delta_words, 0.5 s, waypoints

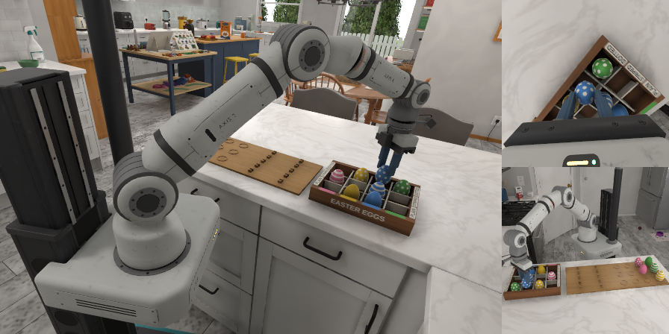R 428 386 734, 0 100 -1, 22 -1 -97, 36. Base. Camera 475, 3 48 87, 100 -6 0

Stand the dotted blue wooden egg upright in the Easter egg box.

R left 1 down 29 tipaway 0 close 2 B500500500
